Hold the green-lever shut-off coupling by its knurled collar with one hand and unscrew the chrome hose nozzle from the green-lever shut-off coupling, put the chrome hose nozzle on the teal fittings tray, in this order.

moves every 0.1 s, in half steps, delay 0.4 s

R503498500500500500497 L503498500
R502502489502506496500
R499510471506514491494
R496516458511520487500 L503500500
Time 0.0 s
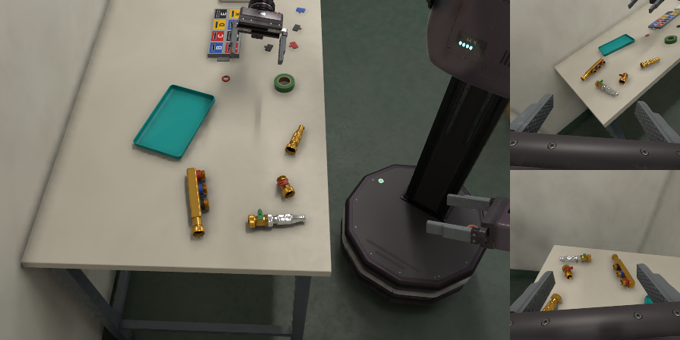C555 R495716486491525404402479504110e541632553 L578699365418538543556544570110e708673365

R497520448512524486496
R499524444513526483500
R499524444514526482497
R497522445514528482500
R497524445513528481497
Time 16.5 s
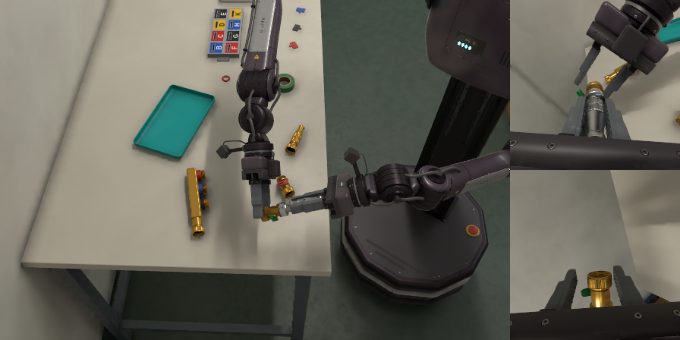C555 R497742388504552415528581551048e509675515 L514736391406533498516550585024e650733420

L504496499407534499500
L504498499408532500500
L503498500410532499500
L501496502409532497500e504466430
R503498500 L503496500409532497500
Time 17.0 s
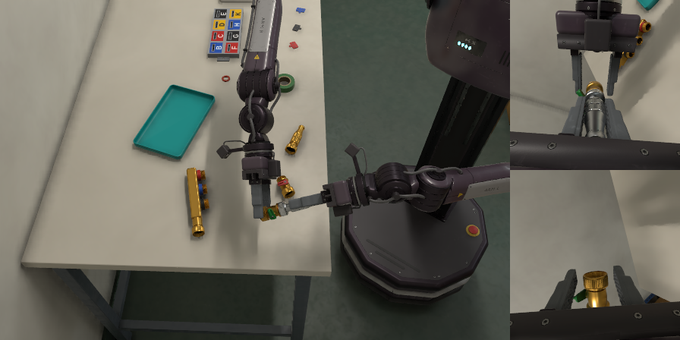C555 R498743388504552415528581551048e509675515 L514735391406533498531590530024e654731404

L504498499410532499500
L504498499408532500500
L503496500407532499500e494456448
L504496502409532497500
L503496500410532499500
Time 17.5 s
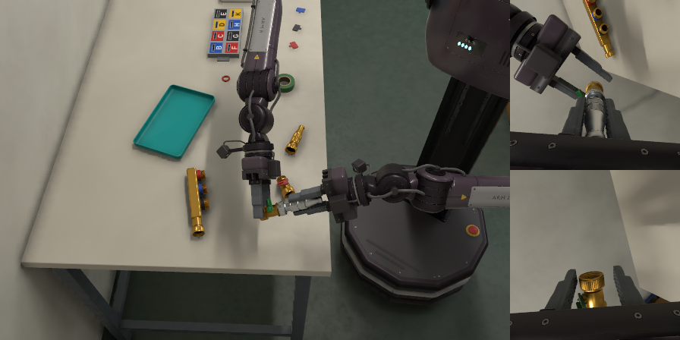C555 R497743388504552415528581551048e509675515 L514735391406533498528576441024e656722386

L503498500410532499500
L503498500407532499500e484448462
L503498500407532499500
L503496500409532497500
L504496502417530499500
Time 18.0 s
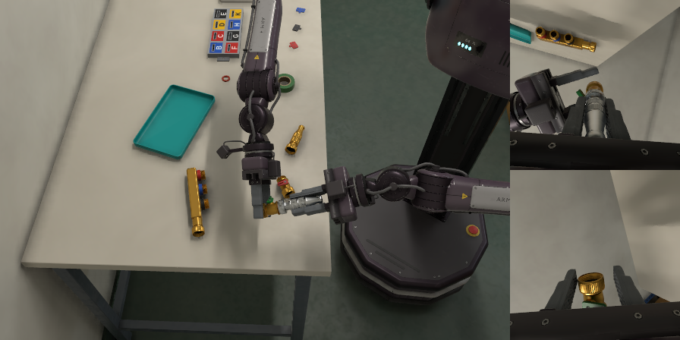C555 R498743388504552415528581551048e509675515 L514735391406533498502499400024e654710374

L504496499448518501500
L504498499483506500500
hold
hold
R504496502501502502496 L503496500541484502500e503520510
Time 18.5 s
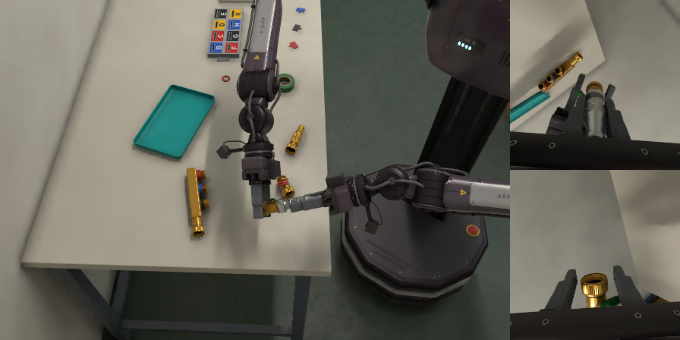C555 R497743388504552415528581551048e509675515 L514736391406533498477431431024e651698366

R507492502502504503500 L503498500584470503500
R507490502501504504500 L504498502597466503500
R506492501501504504500 L504496502591468503500e511546532
L504496502557480503500
R503498500
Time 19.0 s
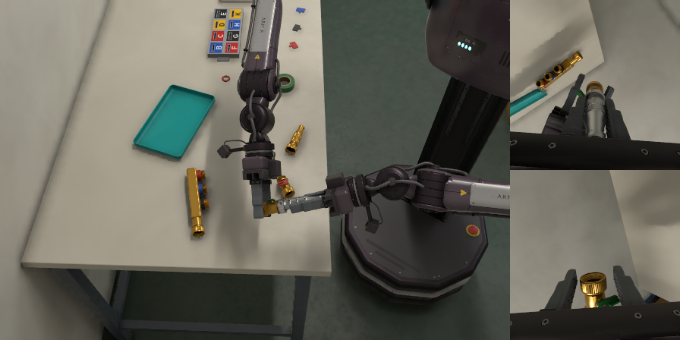C555 R498742388502553415528581551044e509675516 L514736391406533498486455412024e652703368

hold
R503498500500500500460
R504498502500500500460
R504498502500500500460 L503496500
hold
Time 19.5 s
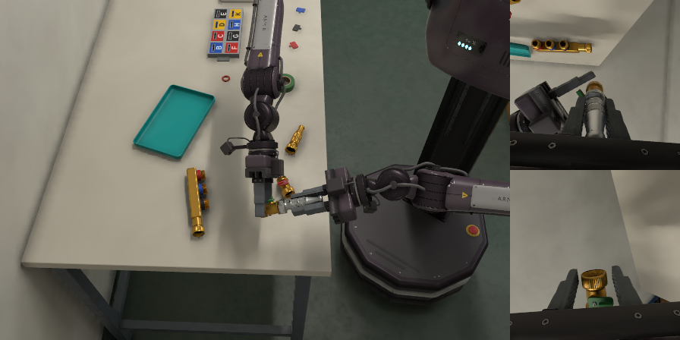C555 R498741388500553415527581551044e509674516 L514735391406533497502498400024e654710373

R503498500500500500468
hold
hold
hold
hold
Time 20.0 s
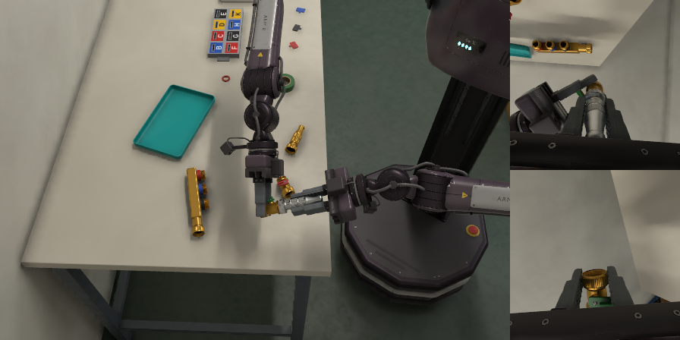C555 R498741388500553415527581551031e509674516 L514736391406533498501497400024e654709373

hold
hold
L503496500501500502523
hold
hold
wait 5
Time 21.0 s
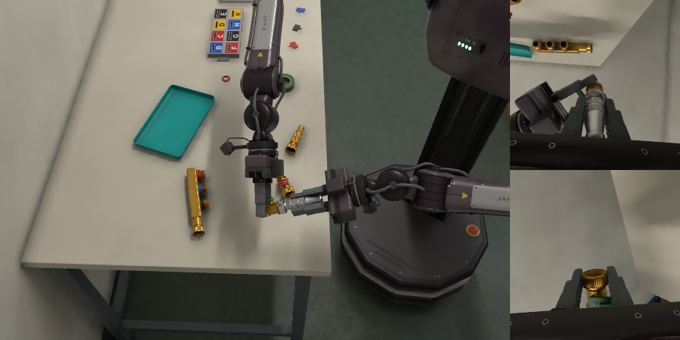C555 R498741388500554416527581551031e509674516 L514735391406533498501498400028e654709373

L503500500476508501500
L503500500434522498500
R503496500500500500500 L503498500407532499500
L503498500399534497500e478442467
L504498499399534497500
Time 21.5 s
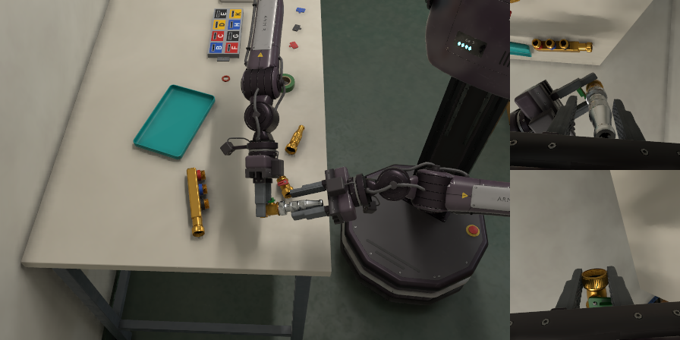C555 R498741388500553415527581551031e509674516 L514735391405533498499490401047e654708372

L504498499399536497500
L504498502399536497500e470440482
L503498500399536497500
R504498502 L503498500399536497500
L503498500400534499500e465442496
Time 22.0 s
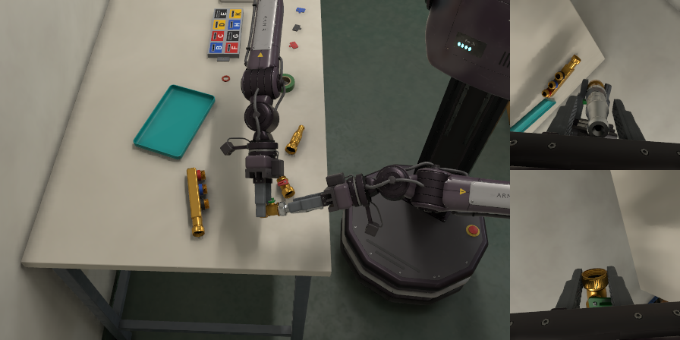C555 R498741388499554416527581551031e509675516 L514735391406533498471415455047e649694364

L503498500398536500500
L503498500399536497500
L504498502399534497500
L504496502399534497500e476464508
R503496500499502506500 L500494500419534495500e488478504
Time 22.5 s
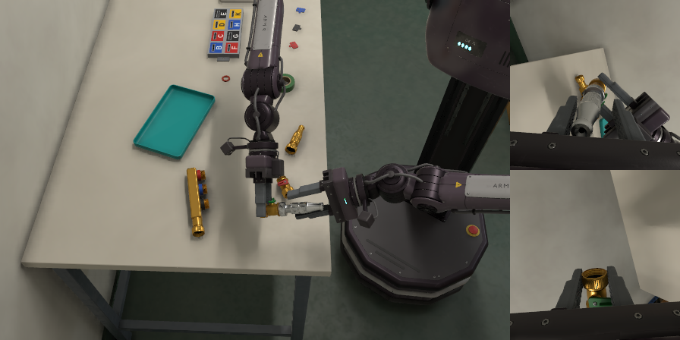C555 R498741388499554416527581551031e509674516 L514735391406533498471421554047e641676361

R503492500498506514500 L496492498453530487500
R504488502497510517500 L495492496473524480500
R504488505497512520500 L494496499478520477500
R501486504497510520500 L493500500479518475500
R502486503497510520500 L490502500478514477500
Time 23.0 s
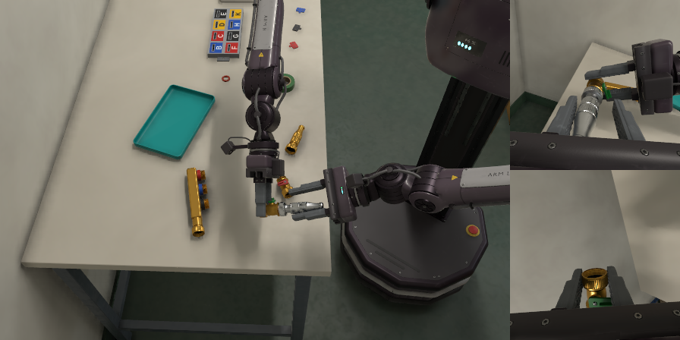C555 R498741388495553415524583550031e509674517 L513735391407537501496486599047e635665363

R504486502496510518500 L491504502476510478500
R504488502495510516500 L491506502477508479500
R504488502497508512500 L494504499484506485500
hold
hold
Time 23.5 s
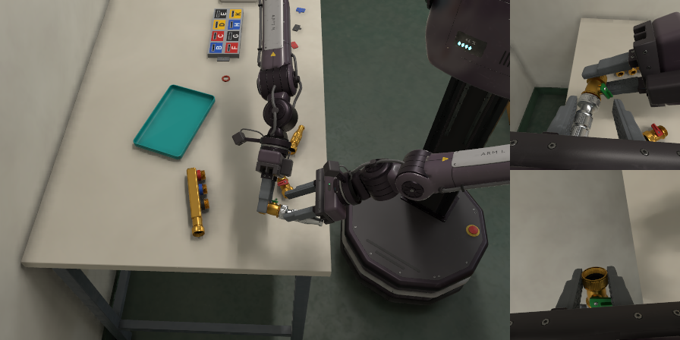C555 R498738389477548416513588547031e510675518 L510735390419558504511508599047e628653367

hold
L502498503500500500500
hold
hold
L500502500497516500491
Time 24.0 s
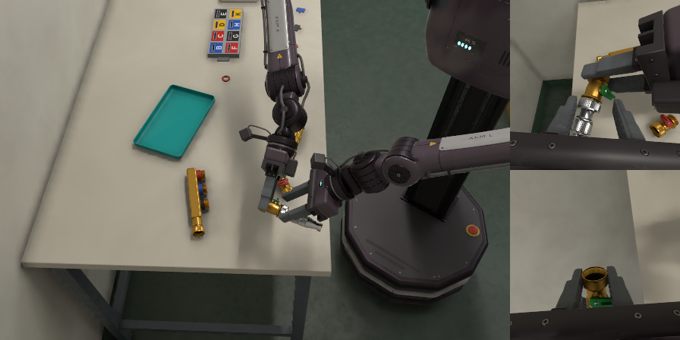C555 R498737389471546416509589545031e510675518 L509736390423564502514514598048e625651370

L499506496496530498485e499514498
L498508491495530496500
L500506490495526496500
L502502499499518498500
R503496500497500500500 L504500502500506500500
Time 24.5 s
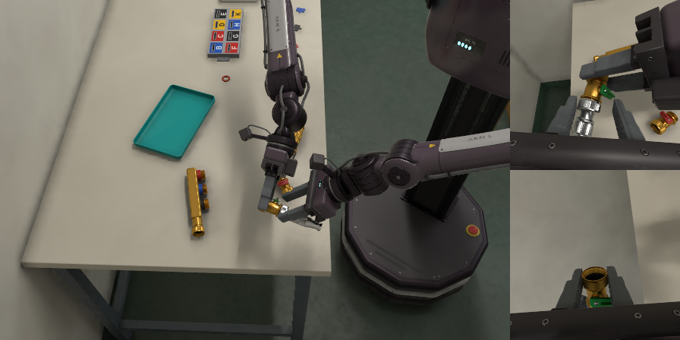C555 R498737389471546416510589545031e510675518 L508737390424565509525516596047e625651370

hold
L504498502500500500467
hold
hold
hold
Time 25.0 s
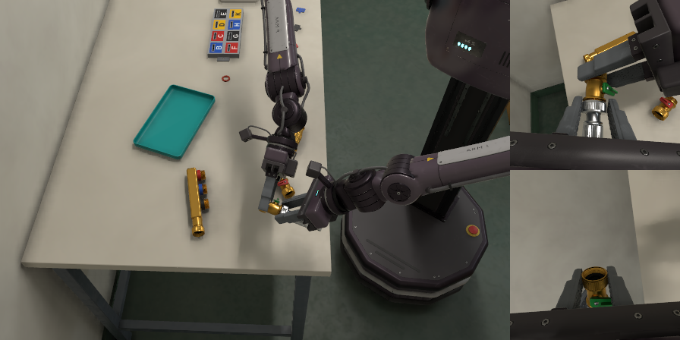C555 R498737389472545415509589545031e510676518 L508738388427566517537517591033e624652370

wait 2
L504498502502500499500
R502496499498500501500 L504500502504500499500
R502496499495500504500 L504500502508500497500
R502494499492500503500 L504498502511502495500
R502494499488498504500 L505498504517504493500
R502494499485498506500 L505500504525504489500
R502494499483500507500 L506500505529504486500
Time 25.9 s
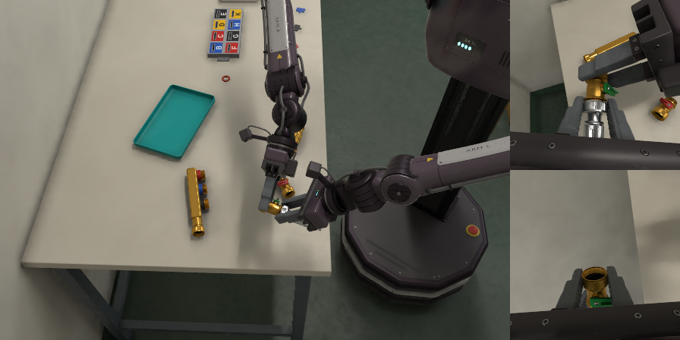C555 R498737389471545415509589544031e510676518 L508738388427566519537515592031e624653370

R502492499482500506500 L506500505529502486500
R502494499488500504500 L506498505520502493500
R502494499
hold
hold
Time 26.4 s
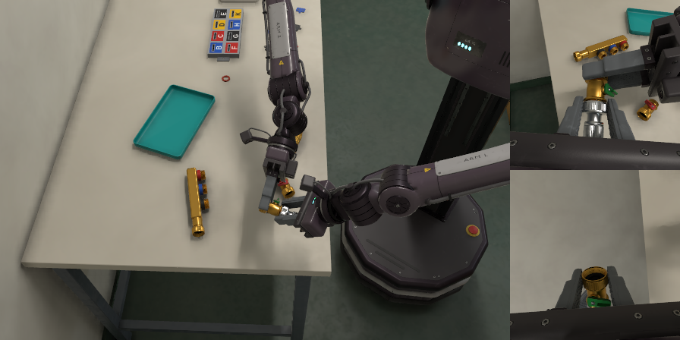C555 R498737389471533410504594533032e511678519 L508738388435567535540491591031e624657370

R500496500500502500510
R500496500500502500509
hold
R502496499497500500500
hold
hold
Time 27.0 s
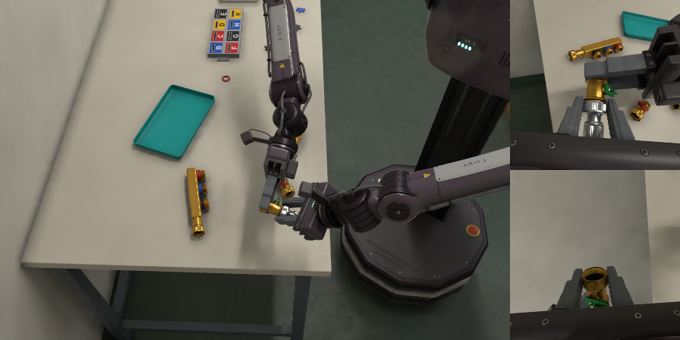C555 R498737389470531410503595532031e511679519 L508738389435566537540488591031e624658370

hold
hold
R504500502502500499500 L504496502499498498500
R510498507511502495500 L510490507493488498500
R519492513521502492500 L518482514488480497500
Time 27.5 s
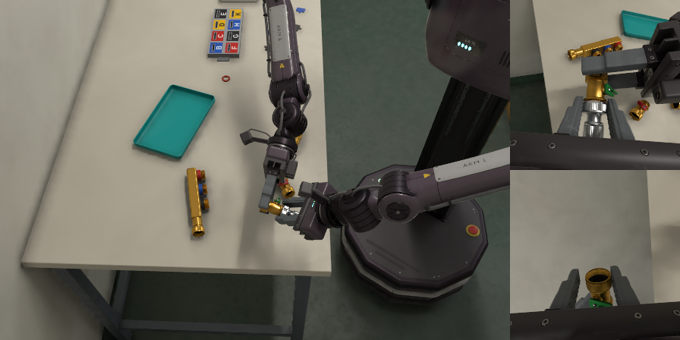C555 R498736389471530409503595531040e511679519 L508738389435566537540488591031e624658370

R526488515527500493500 L525478517484474495500
R527486517531500495500 L526478518482472493500
R523488515532498499500 L525478517484476495500
R519490513528498502500 L521482515486480495500
R513492508516498501500 L513490508493486498500
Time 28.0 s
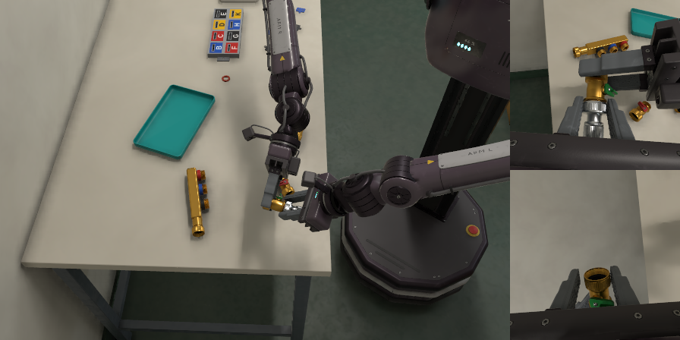C555 R500735390471541413507591541040e511676520 L510736391434570526530493595031e625654369

hold
hold
R504500499500500500460
R503498500
hold
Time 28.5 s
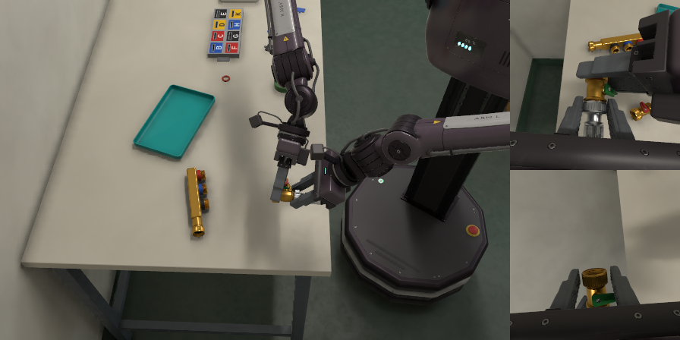C555 R505733393473559424507580559040e510672520 L515733395434575505511503599031e625645371

R503498500
hold
hold
hold
hold
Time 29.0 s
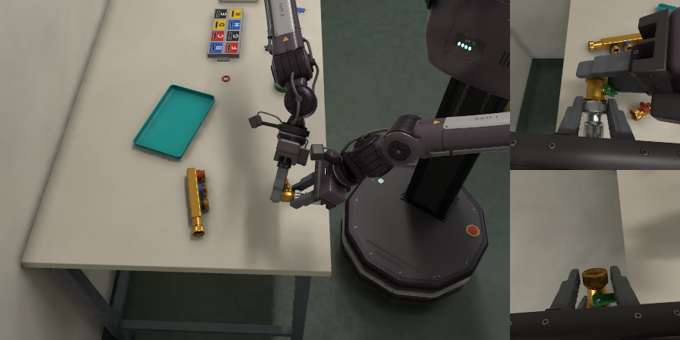C555 R505733393473559424507580560038e510672520 L515733395434575505512503599031e625645371

R506498498478500504500 L504496502525502497500
R505496496455500506500e513526525 L505496504552502494500
R503492498448500506500 L504496505565502494500
R502488496439498508500e514560499 L503496508572502494500
R501486494430500509500 L503496508582502494500
R501488502440502509500 L505496506572502494500
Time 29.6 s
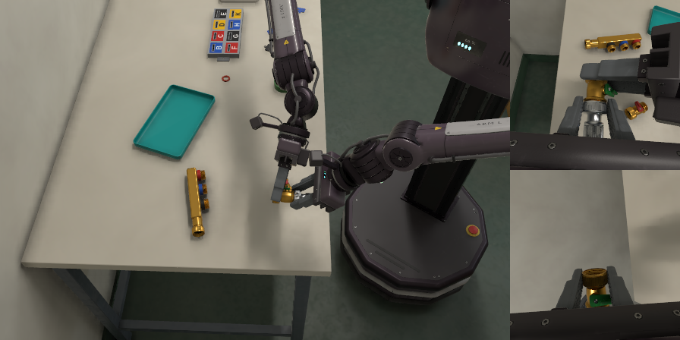C555 R505734393472550418506586550031e510673521 L515733394436575516512490599031e627646370

R502490503468502506500 L507498502538502497500
hold
L505498504
hold
hold
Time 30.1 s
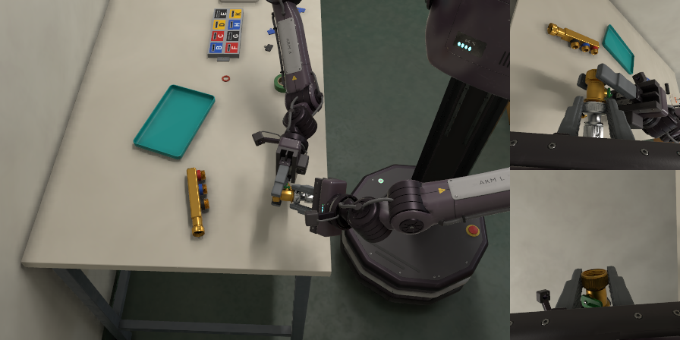C555 R505732393471500404499600500032e514689520 L515732395441553561511431571031e631667365

hold
L504502502500500497510
L504500502500500497508
hold
hold
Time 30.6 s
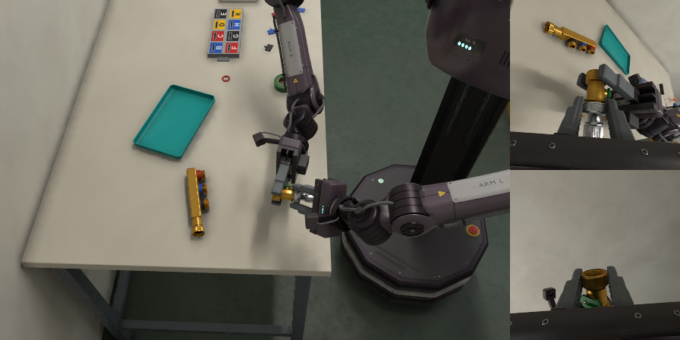C555 R505732393470499404498600499031e515690520 L515732395441553561511431571031e631667365

R506500501500500497500 L504498499498498501500
R504504502499502488500 L506494495498488507500
R503506500499506478500 L511488492497478512500
R503506500500510473500 L516488491495472514500
R503506500500512470500 L514488492493470515500
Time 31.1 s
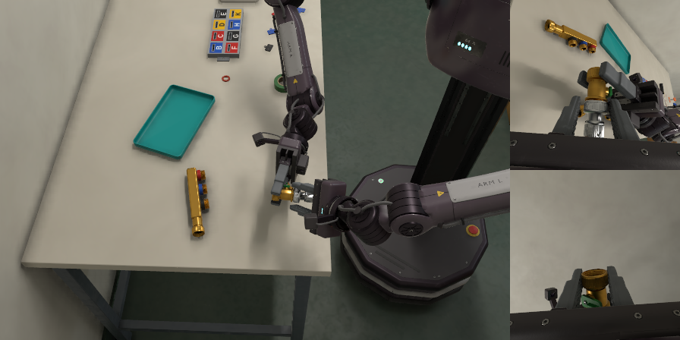C555 R505731393470498405499600499031e514690520 L515733395441554560510431571039e631667365

R501508502499510468500 L509490496490470517500
R501508502498510470500 L508492497489472518500
R501506502500510473500 L506494498490474517500
R503506500499508476500 L504494499491478514500
R504502502499504486500 L504496499494488509500
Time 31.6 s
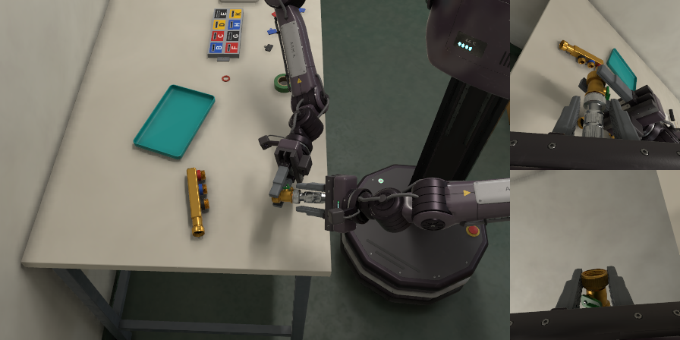C555 R505734393463507407524597497031e515691520 L518730393421547539500436577039e644670359

L504498499498496504500
hold
hold
L503500500488506507500e491494502
L503502500472514513500
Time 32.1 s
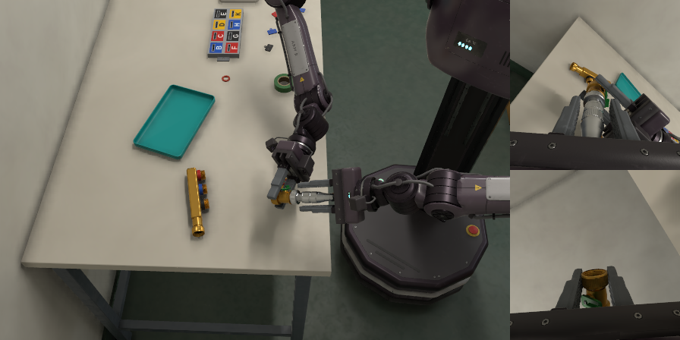C555 R504736393459513410540591495031e515691520 L518729393412541523494441580039e649674358

L504500502447526519500
L504500502422536522500
L503498500412540525500
L503498500409540525500e472452508
R503498500 L503498500409538525500
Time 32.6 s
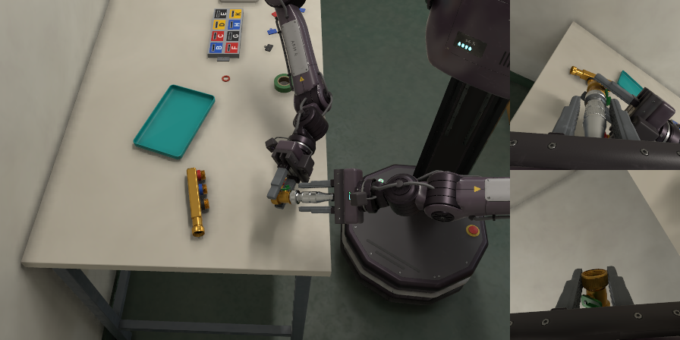C555 R504736393459513410540591495031e515691520 L518730393411538524508461592039e647671358

Re500504497 L503498500416536524500e483478507
L503498500449522515500
L504498499484508505500
hold
L503498500500500500461
